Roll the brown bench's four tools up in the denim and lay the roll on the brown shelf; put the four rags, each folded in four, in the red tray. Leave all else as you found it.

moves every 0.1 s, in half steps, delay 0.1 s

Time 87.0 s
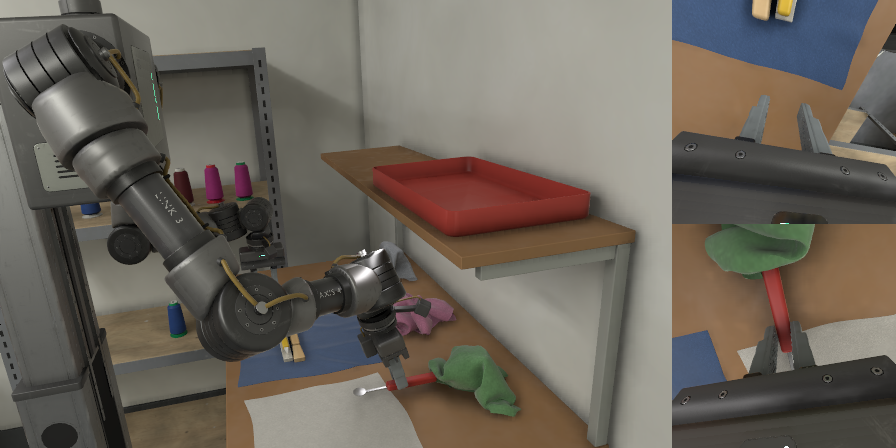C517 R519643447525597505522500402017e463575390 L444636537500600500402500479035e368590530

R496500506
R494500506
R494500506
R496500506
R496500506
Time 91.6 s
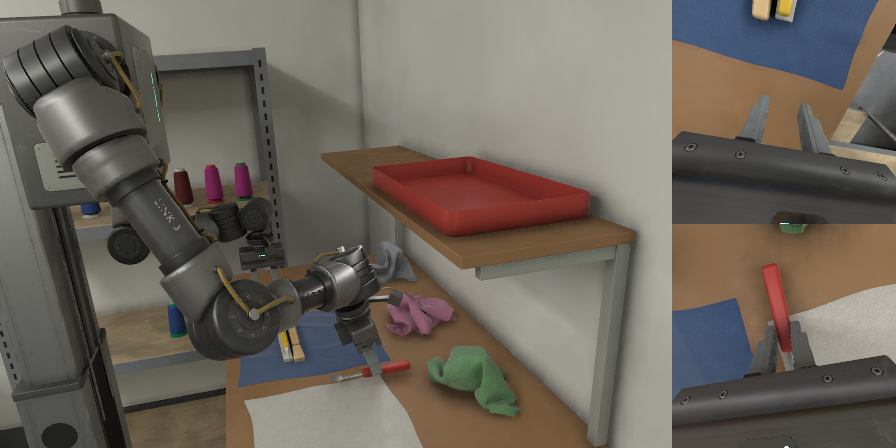C517 R509643458525597505522500402017e458579397 L444636537500600500402500479035e368590530

R496500506
R496498506
R496498506
R494500506
R494500506
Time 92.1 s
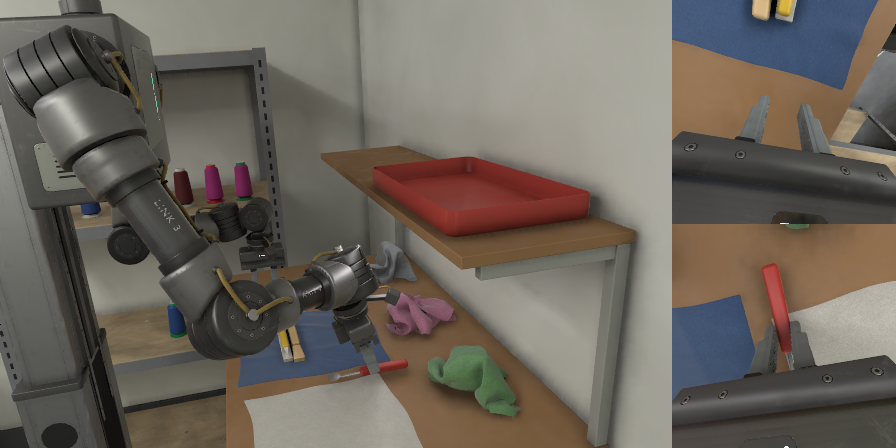C517 R507643460525597505522500402017e458580398 L444636537500600500402500479035e368590530

R496500506
R496498506
R496500506
R496500506
R496500506
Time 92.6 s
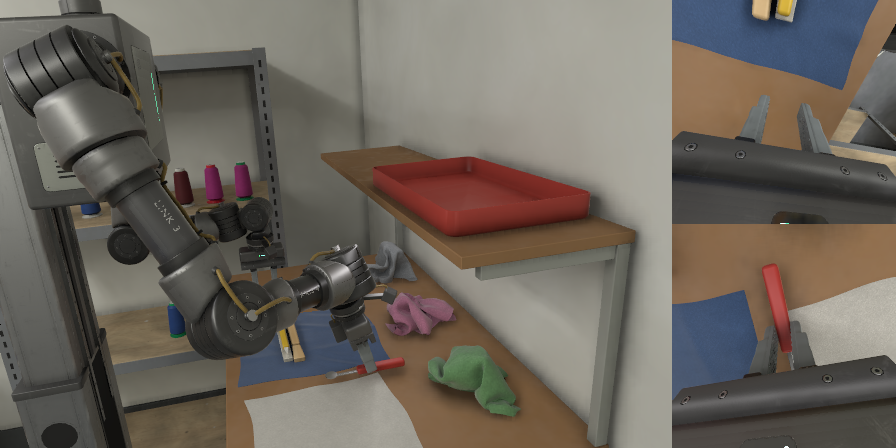C517 R506643461525597505522500402017e457580399 L444636537500600500402500479035e368590530

R494500506
R494500506
R496500504
R496500504
R494500506
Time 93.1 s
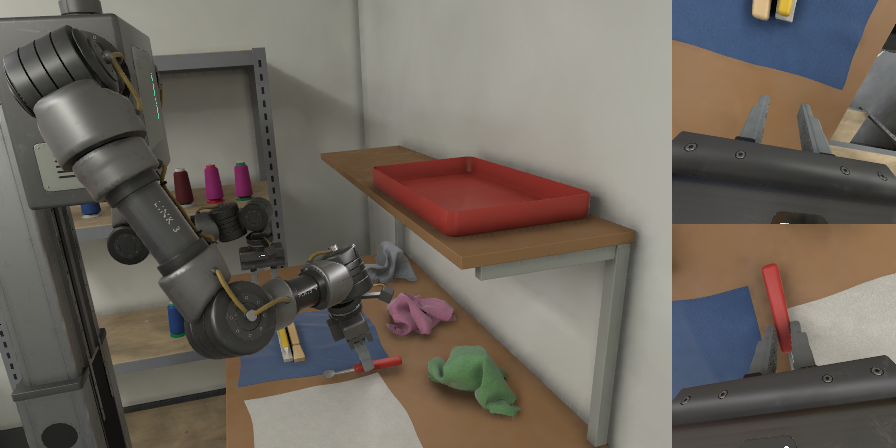C517 R505643462526597505522500402017e456580400 L444636537500600500402500479035e368590530

R494500506
R496500506
R496498506
R494498506
R494500506
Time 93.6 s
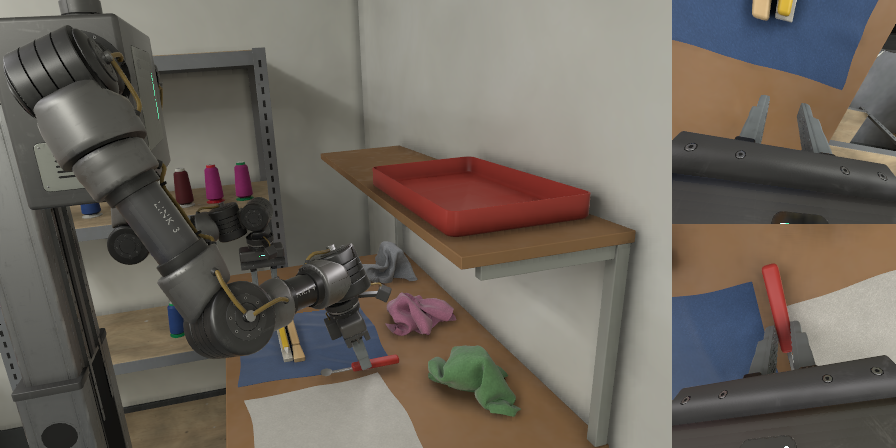C517 R504643464525597505522500402017e456581401 L444636537500600500402500479035e368590530

R496500506
R496500506
R496500506
R496500504
hold
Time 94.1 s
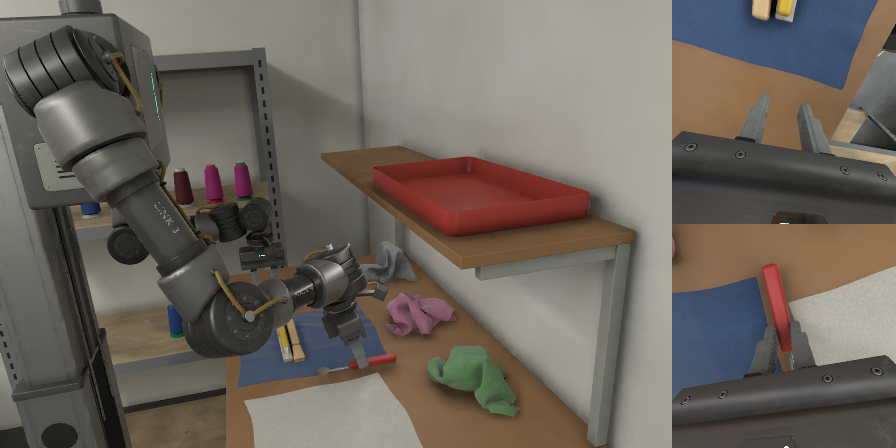C517 R502643465525597505522500402017e455581402 L444636537500600500402500479035e368590530

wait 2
R500500502
R498500504
R496500506
R494498506
R494498506
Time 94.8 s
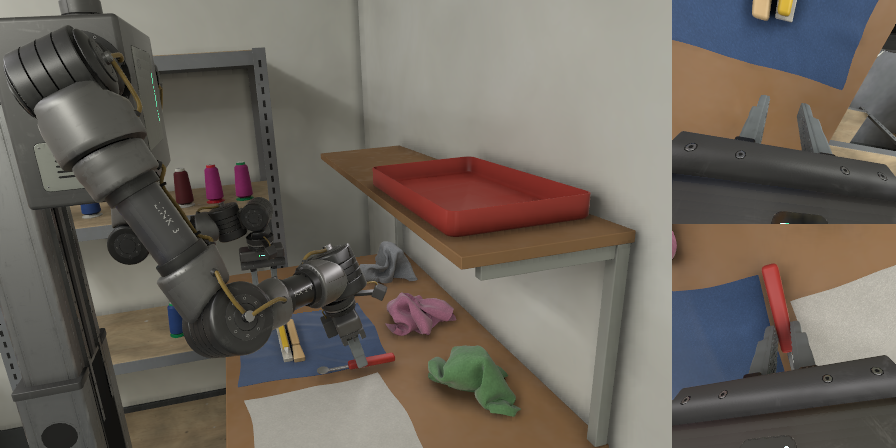C517 R502643466525597505522500402017e455582402 L444636537500600500402500479035e368590530

R496500504
R496500506
R496500506
R496500506
R496500506
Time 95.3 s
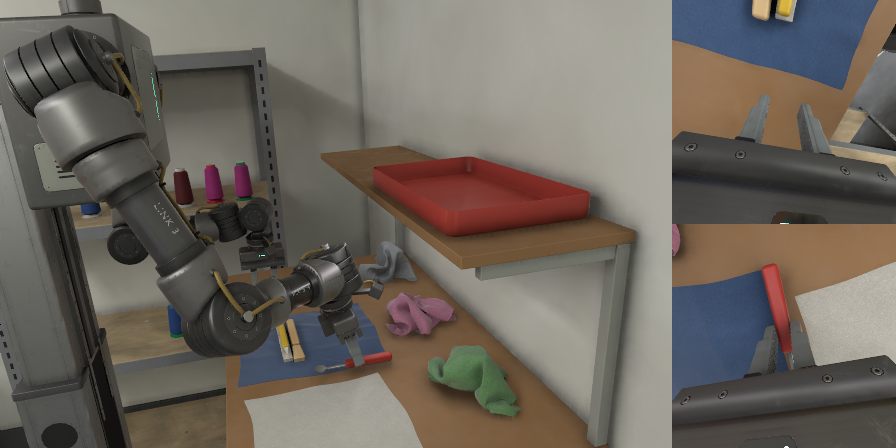C517 R500643467525597505522500402017e454582403 L444636537500600500402500479035e368590530

R494498506
R494498506
R496500506
R496500506e506498500
R496500506
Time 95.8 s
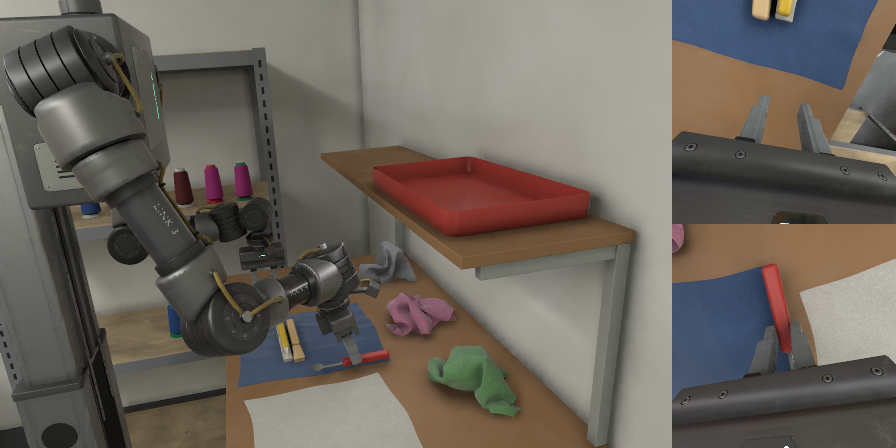C517 R499643469525597505522500402017e453582404 L444636537500600500402500479035e368590530

R496500504
R494500506
R494498506
R496498506
R496500504
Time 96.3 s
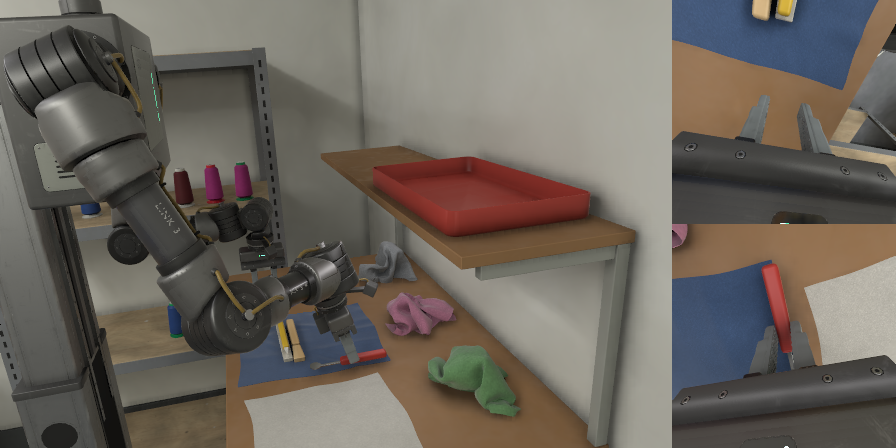C517 R498643470525597505522500402017e453582405 L444636537500600500402500479035e368590530

R496500506
R496500506
R496500506
R494500506
R494500506
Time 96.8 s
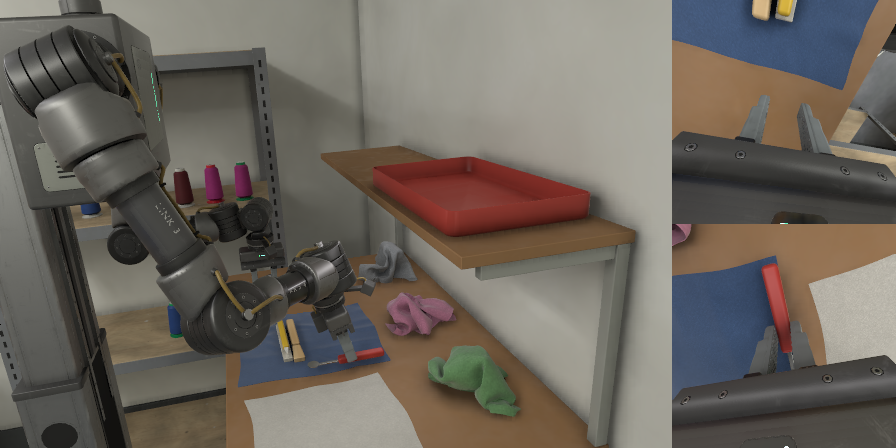C517 R497643471525597505522500402017e453583406 L444636537500600500402500479035e368590530

R496500506
R496500506
R496498506
R494498506
R494500504
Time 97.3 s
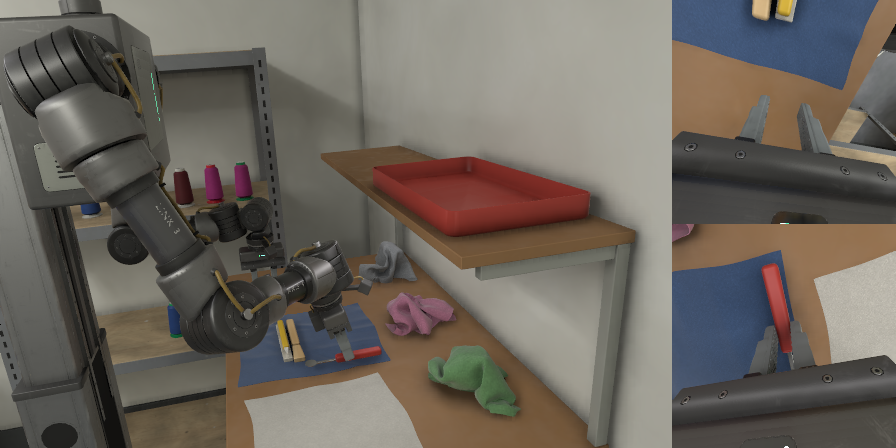C517 R495643473525597505522500402017e452583407 L444636537500600500402500479035e368590530

R496500504
R496500506
R496500506
R494500506
R494500506
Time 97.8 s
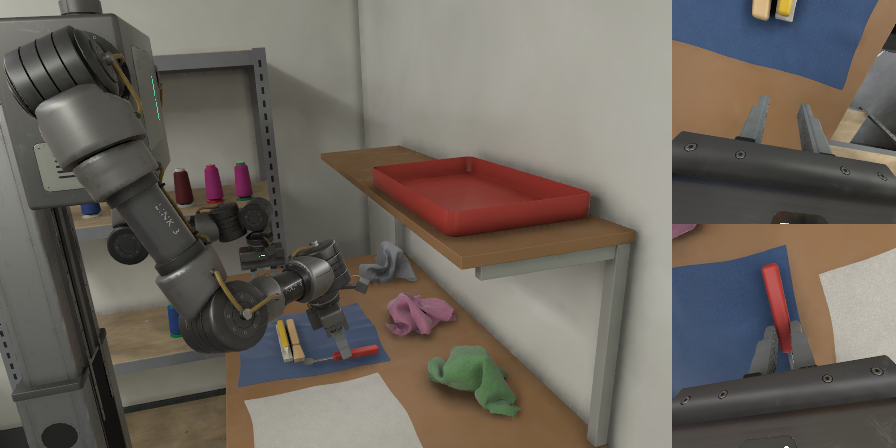C517 R494643474525597505522500402017e452583408 L444636537500600500402500479035e368590530

R494500506
R496500504
R496500504
R496500506
R496498506
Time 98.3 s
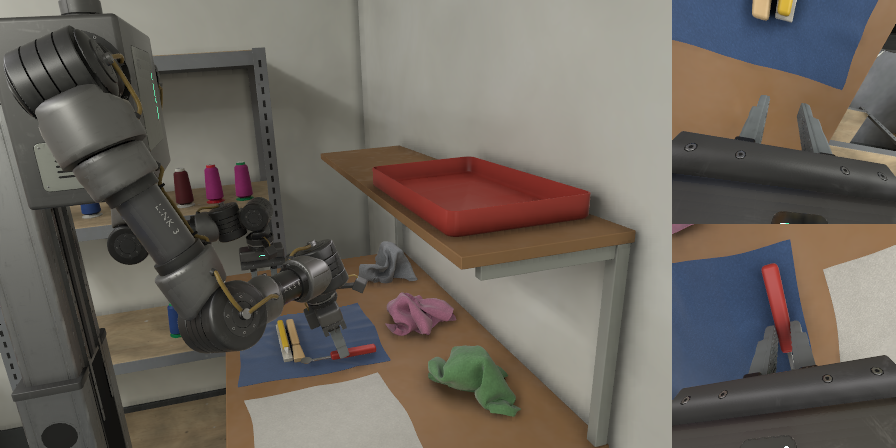C517 R493643475525597505522500402017e451584409 L444636537500600500402500479035e368590530

R496498506
R494500506
R494500506
R496500506
R496500506
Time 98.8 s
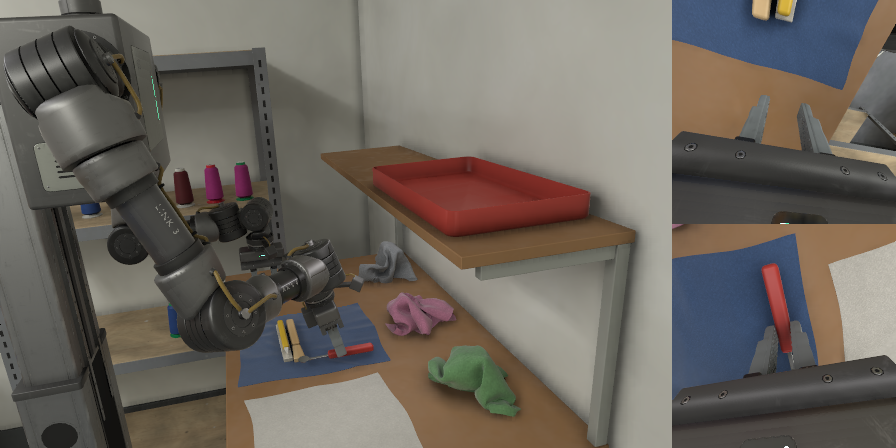C517 R491643477525597505522499402017e451584410 L444636537500600500402500479035e368590530

R496500506
R496500504
hold
hold
R500498500
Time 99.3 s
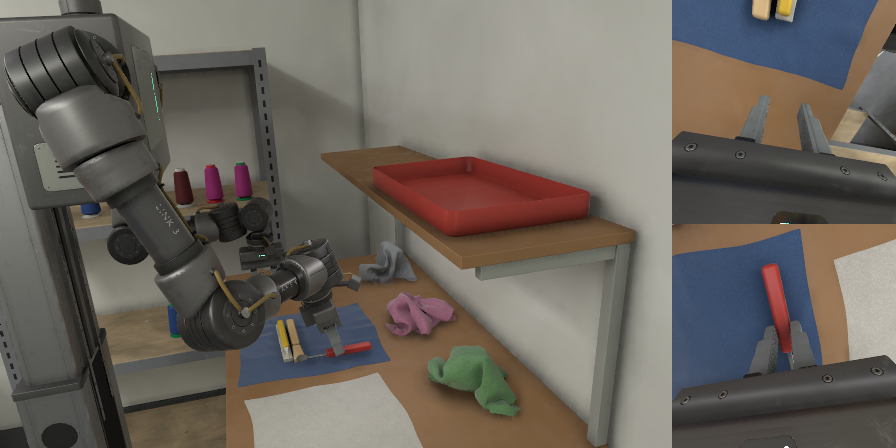C517 R490643478525597505522500402017e450584410 L444636537500600500402500479035e368590530

hold
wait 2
R498500502
R496500504
R494500506
R494500506
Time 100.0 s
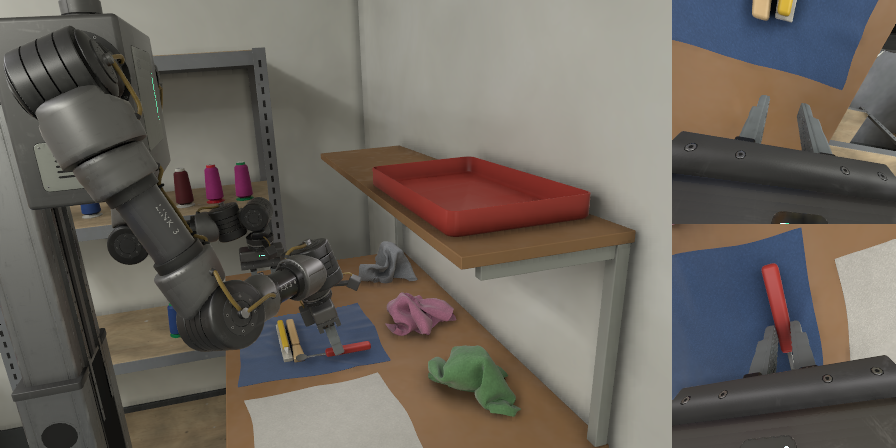C517 R490643478525597505522500402017e450584411 L444636537500600500402500479035e368590530

R496500506
R496500506
R496500506
R496500506
R496498506
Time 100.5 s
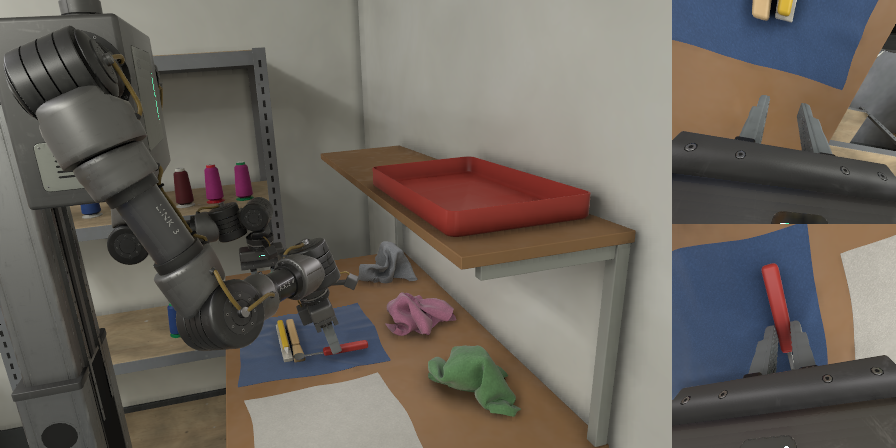C517 R489643480525597505522500402017e450584412 L444636537500600500402500479035e368590530

R496498506
R494500506
R494500506
R496500506
R496500506
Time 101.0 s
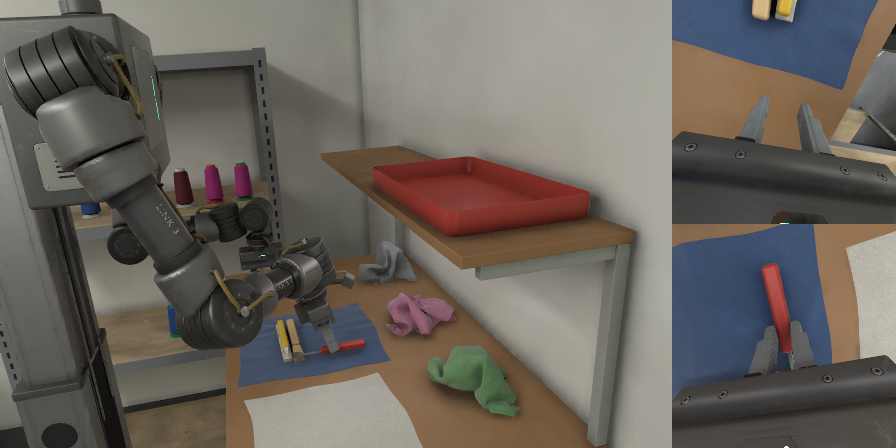C517 R487643481525597505522499402017e449584413 L444636537500600500402500479035e368590530

R496500506
R494498506
R494498506
R496500506
R496500504
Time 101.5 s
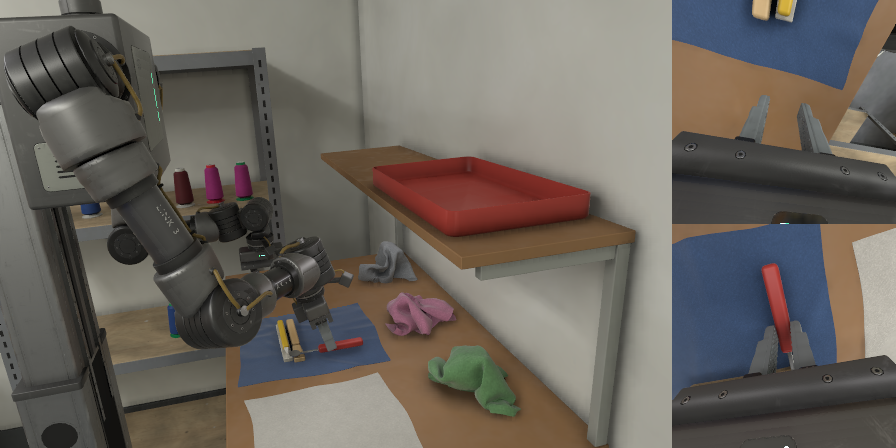C517 R486643483525597505522500402017e449585414 L444636537500600500402500479035e368590530

R496500504
R496500506
R496500506
R496498506
R494498506
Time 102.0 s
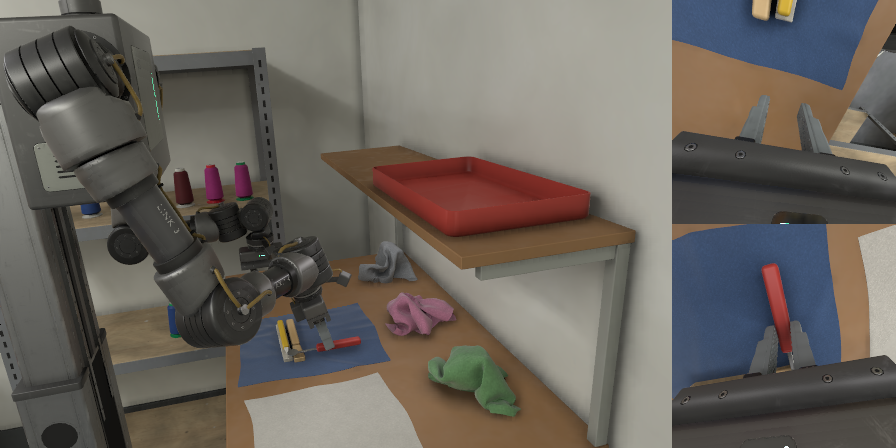C517 R485643484525597505522499402017e448585414 L444636537500600500402500479035e368590530

R494500506
R496500506
R496500506
R496500506
R494500506
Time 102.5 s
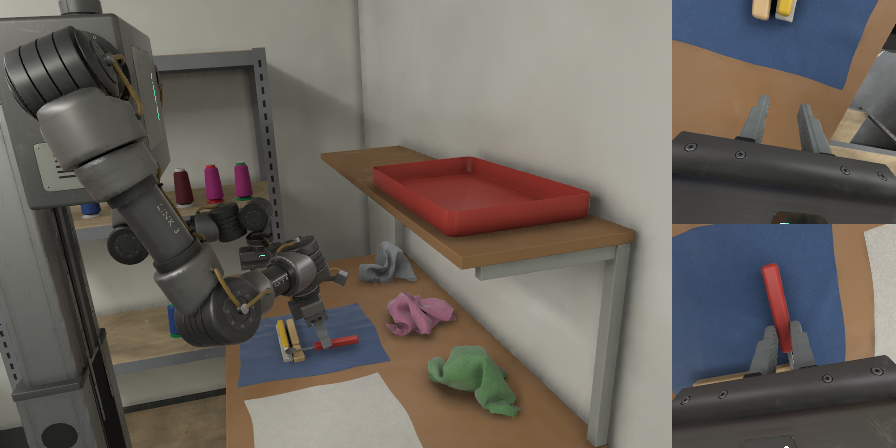C517 R484643486525597505522500402017e448585415 L444636537500600500402500479035e368590530

R496498506
R496500506
R496500504
R494500504
R494498506
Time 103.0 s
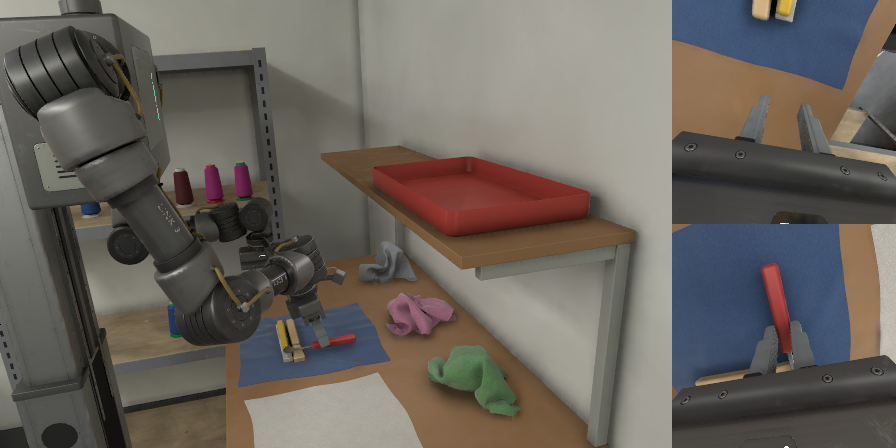C517 R482643487525597505522499402017e448585416 L444636537500600500402500479035e368590530

R496500506
R496500506
R496500506
R496500506
R496500504
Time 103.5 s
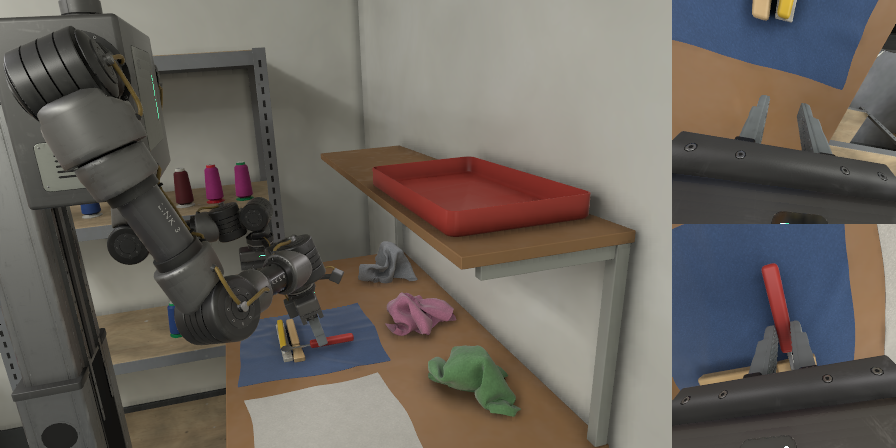C517 R481643488525597505522500402017e447585417 L444636537500600500402500479035e368590530

R494498506
R494498506
R494500506
R496500506
R496500506
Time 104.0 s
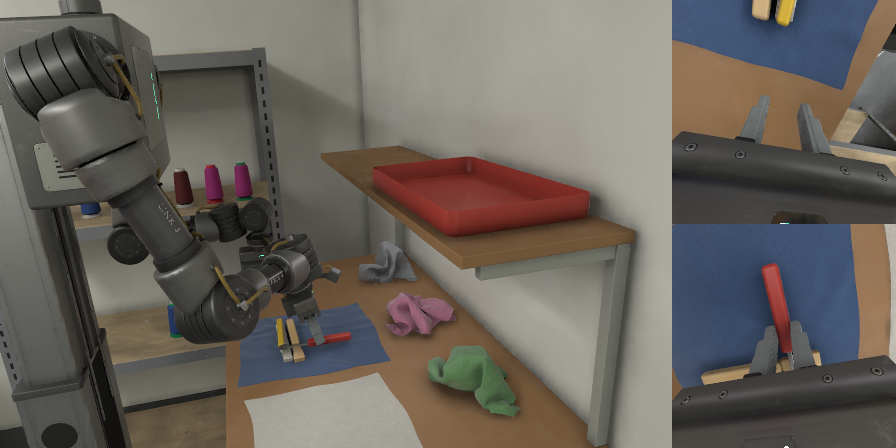C517 R480643490525597505522500402017e447585418 L444636537500600500402500479035e368590530

R496500506
R496500504
R496498504
R496500504
hold
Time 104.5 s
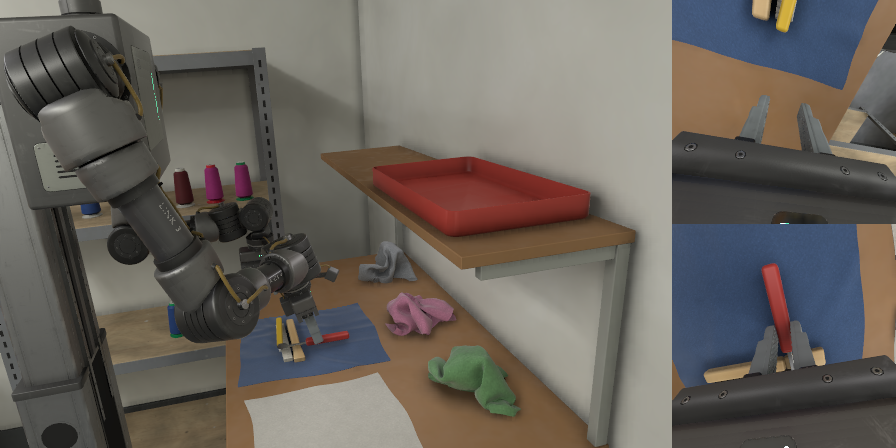C517 R478643491525597505522500402017e447585419 L444636537500600500402500479035e368590530

hold
hold
R498498502
R496498504
R496500506
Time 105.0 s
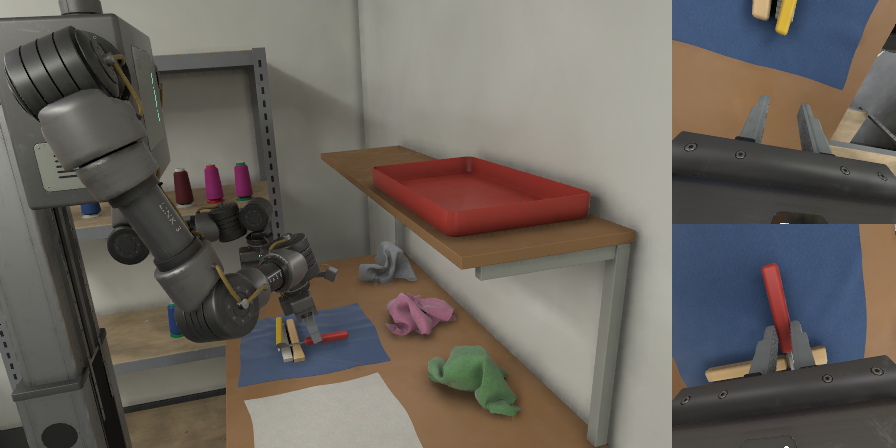C517 R478643492525597505522500402017e447585419 L444636537500600500402500479035e368590530

R496500504
R496500504
R496500506
R496500506
R496500506
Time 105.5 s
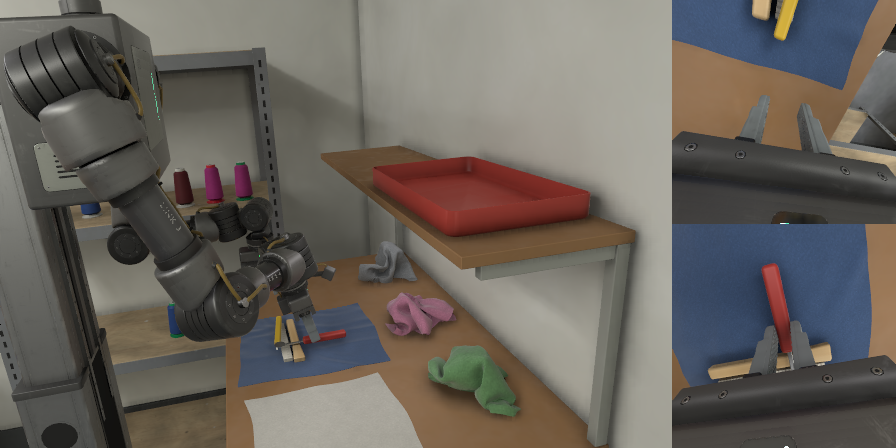C517 R477643493525597505522500402017e446585420 L444636537500600500402500479035e368590530

R494500506
R494498506
R494498506
R496500506
R496500506
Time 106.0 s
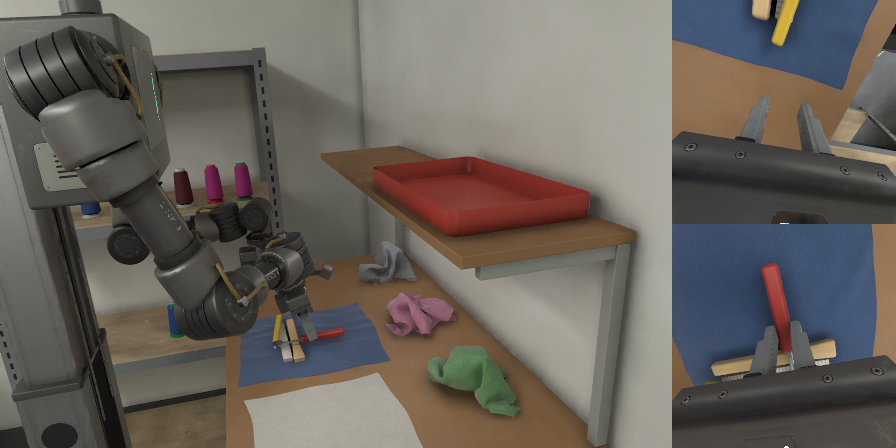C517 R475643494525597505522500402017e446585421 L444636537500600500402500479035e368590530

R496500506
R496500506
R496500506
R496498506
R494498504
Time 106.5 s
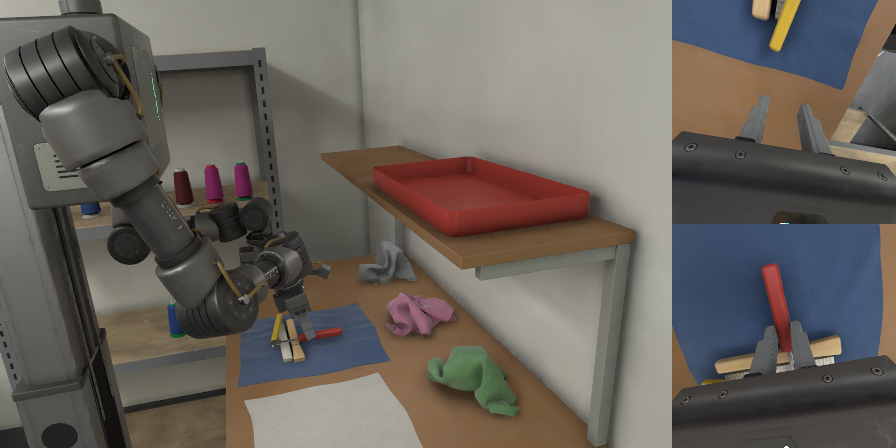C517 R474643496525597505522500402017e446585422 L444636537500600500402500479035e368590530

R494500504
R494500506
R496500506
R496500506
R496500506
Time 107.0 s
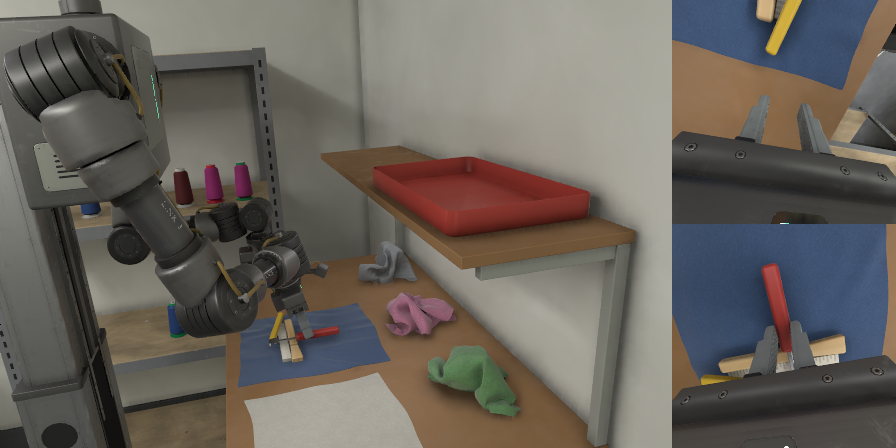C517 R473643497525597505522499402017e446585423 L444636537500600500402500479035e368590530

R496500506
R496500504
R494498506
R494498506
R494500506
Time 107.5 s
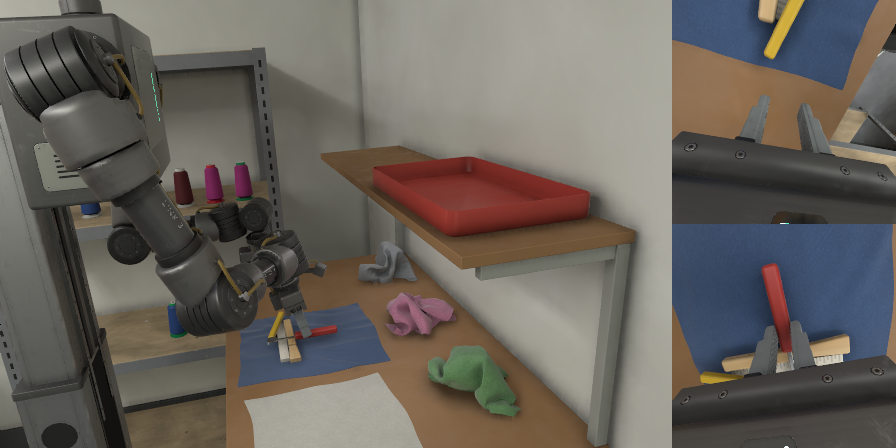C517 R472643498525597505522500402017e445585424 L444636537500600500402500479035e368590530

R496500506
R496500506
R496500504
R494500504
R494500506
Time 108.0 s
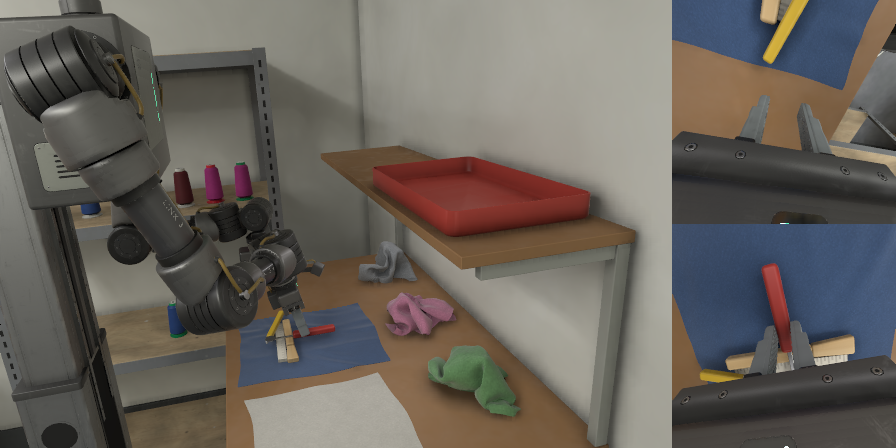C517 R471643500526597505522500402017e445585425 L444636537500600500402500479035e368590530

R496500506
R496500506
R496500506
R496500504
R496498504
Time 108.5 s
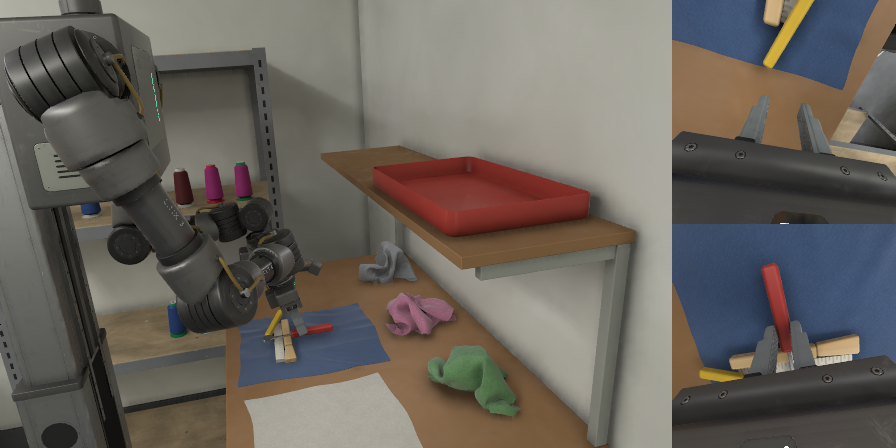C517 R469643501526597505522499402017e445584427 L444636537500600500402500479035e368590530

R494498506
R494500506
R494500506
R496500506
R496498506
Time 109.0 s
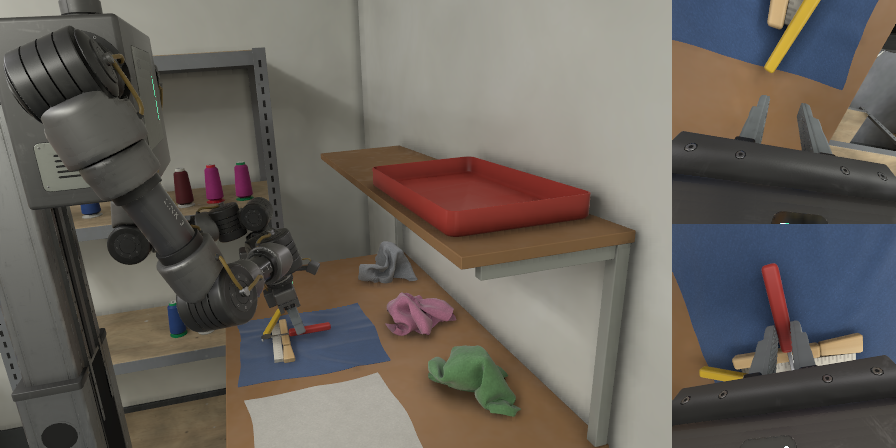C517 R468643503526597505522499402017e445584427 L444636537500600500402500479035e368590530

R496498506
R494500506
hold
R498500502
hold
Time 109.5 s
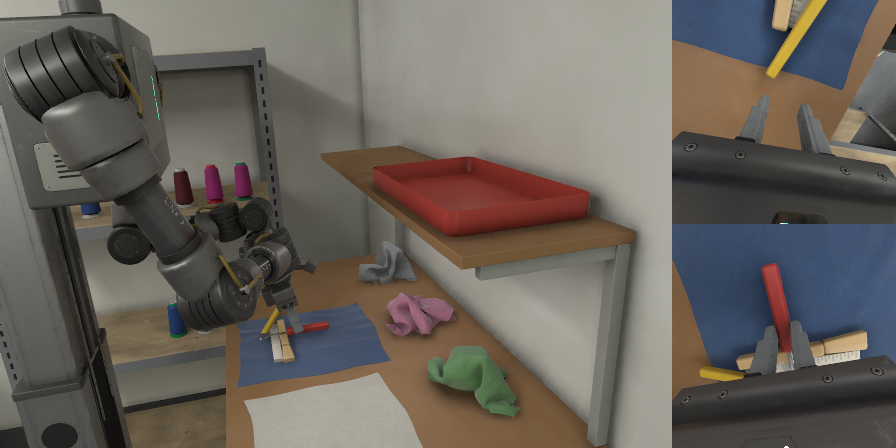C517 R467643504526597505522500402017e445584429 L444636537500600500402500479035e368590530

hold
hold
R500480498
R500462496
R502464494502498500500
R503480490502496500500 L498500498500502500500
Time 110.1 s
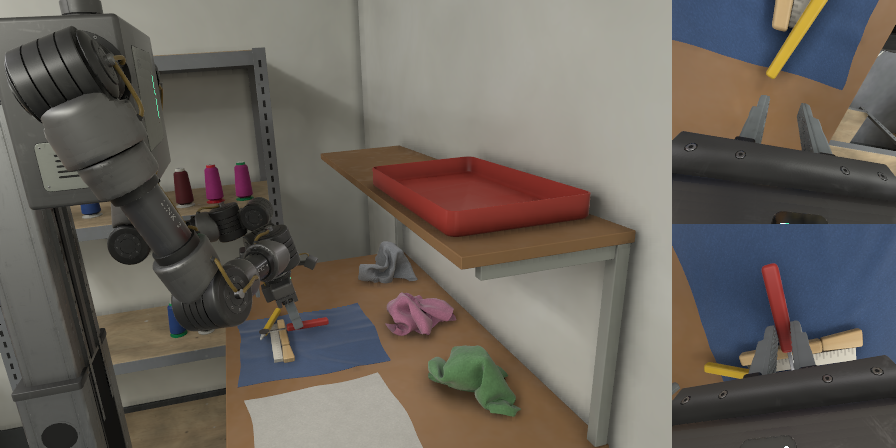C517 R467641504525597506522500402017e441585429 L444636537500600500402500479035e368590530

R505492486500490502500e488504501 L500500498
R505494484498482502500 L502500498500504500500
R505494484498476502500 L504500498500506500500
R503496482498472502500 L502502498500506500500
R504496478498468502500 L502502496500506500500
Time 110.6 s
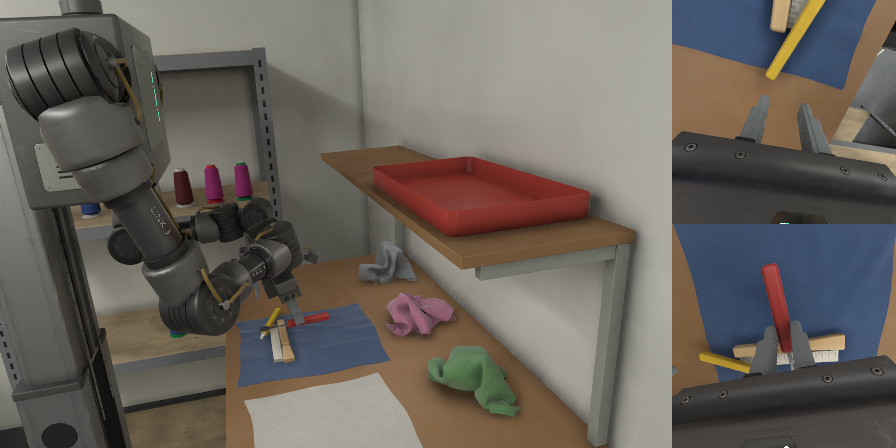C517 R468636501523597508531500405017e437587428 L444636537500600500402500481035e368591530

R506496476500464502500 L502502496500508500497
R506498476500462502500e469508492 L502502496500508500500
R506500474498462502500e463508491 L502502496500508500500
R504498474498462500500e460508493 L504502496500510500500
R504498476498464500500e462506495 L504502496500508500500
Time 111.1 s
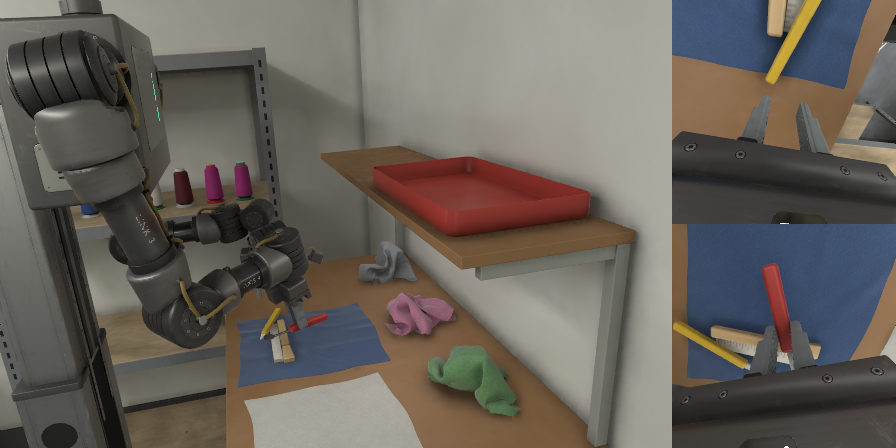C517 R469636494517597514562501421017e429589426 L445636536500600500401500488032e368591530

R503498484498476500500e471506492 L502500498500506500500
Re481504487 L500500500500502500500
L500500500
Re492506479
hold
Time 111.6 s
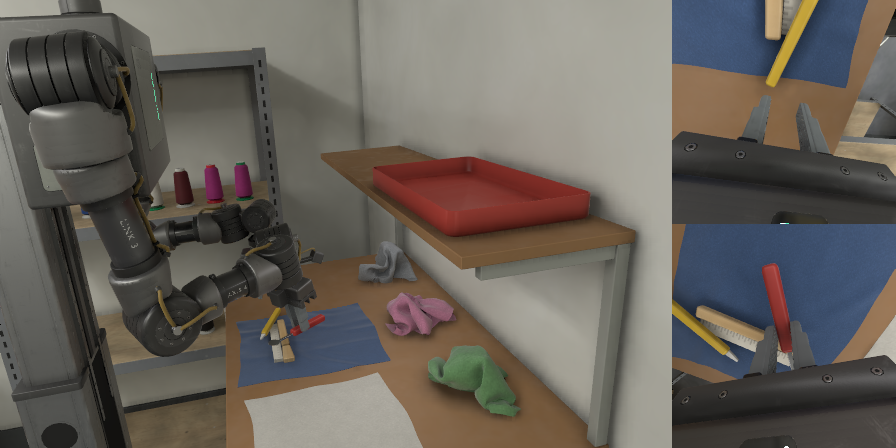C517 R470635491514598516575500434017e422590424 L446637535500600500400500492032e369590530

Re492504477
R500500496502496498500 L500500500500502500500
R501500486502482500500 L502502498500504500500
R506500476500470500500 L502502496500506500500
R504500472500468500500 L502502494500508500500
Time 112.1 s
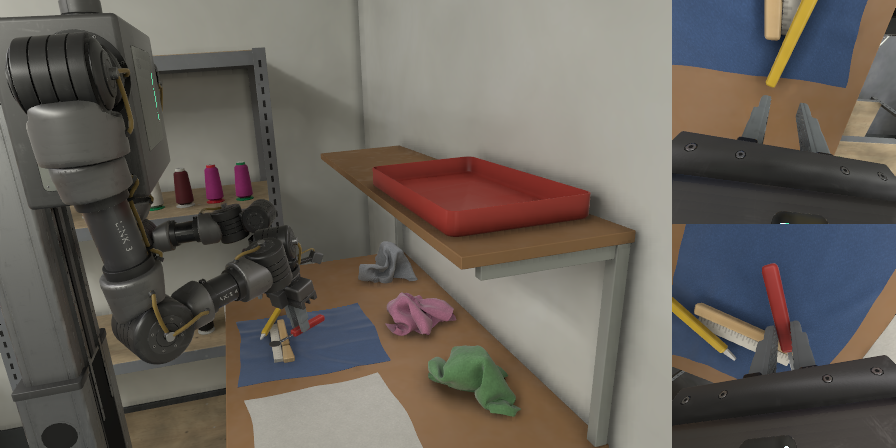C517 R470635490514597518578500438017e419591421 L446637535500600500400500494032e369591530

R504500474500474500500 L502502494500506500500
R501498486500486500500e478502500
R500500496e489504483
Re498504478
R500500498
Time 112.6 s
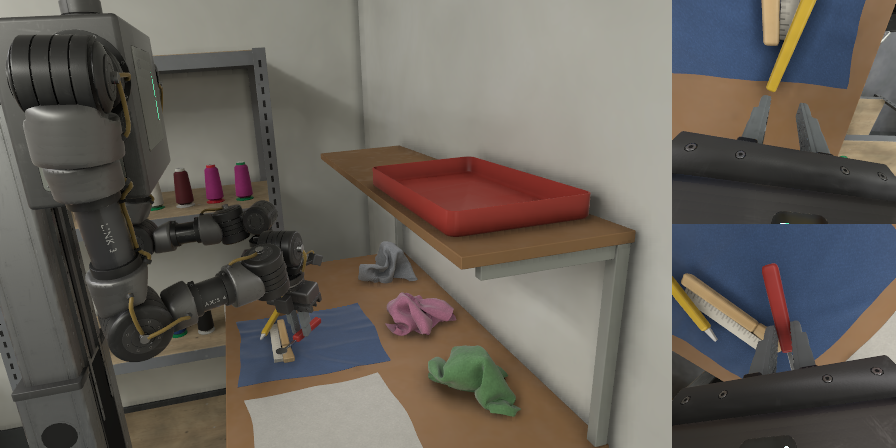C517 R471635485510598520588501453017e411591423 L446637534500600500400500498032e370591530

Re499502482
hold
R500500494500494498500 L500500498500502500500
R504498480500482498500 L502502496500506500500
R504500470500472500500e466496519 L505502492500508500500
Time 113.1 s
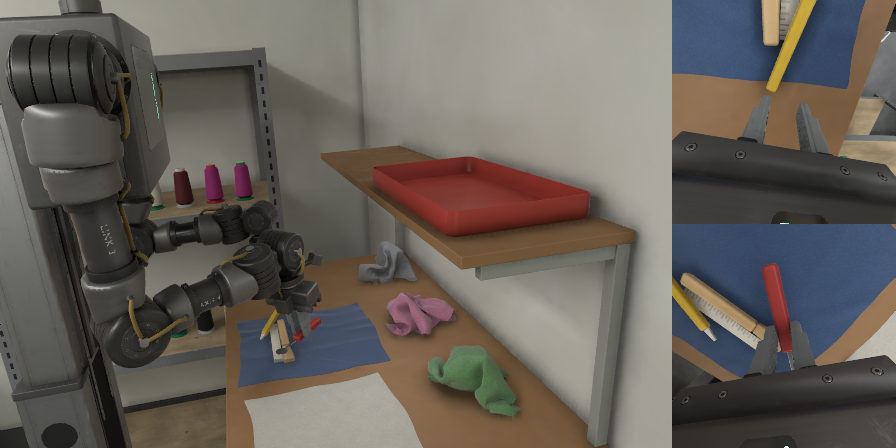C517 R471635485510597520589500454017e411591420 L446637534500600500400500498032e370591530

R505500466500470500500e466496525 L505502490500508500500
R504500472500478500500e477496514 L503502492
Re492500497 L502502498500502500500
R500500496
Re510504481 L500500500
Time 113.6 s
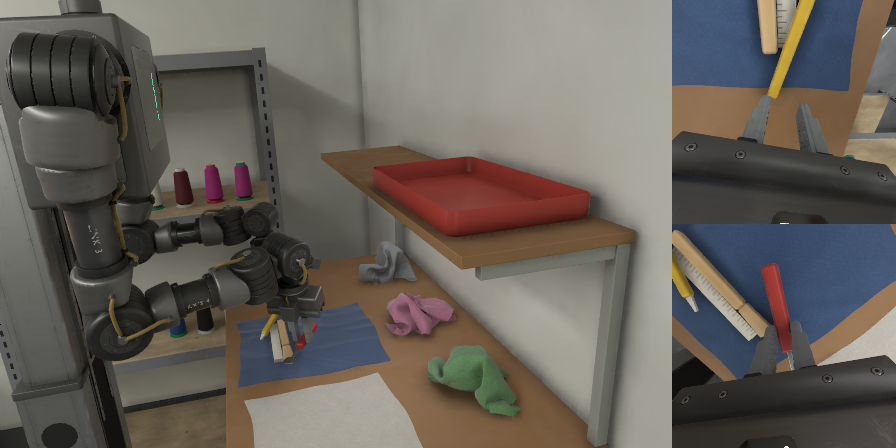C517 R472635478506597522596501473017e404590425 L447638532500600500400500503032e371591530

R500500500500498500500e512504481
Re513502483
hold
Re515502487
hold
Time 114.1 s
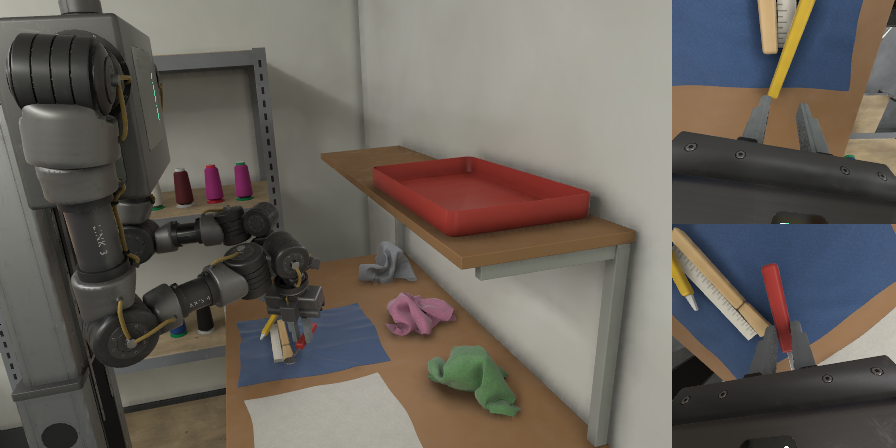C517 R472636478505597522596501474017e406591421 L447638532500600500400500503032e371591530

R500498494500498500500e517502491 L500500498
R504498480500486500500 L502502494500504500500
R504500468500474500500 L505502490500506500500
R505500462500470500500 L505504488500508500500
R505500460502472500500 L505504486500508500500
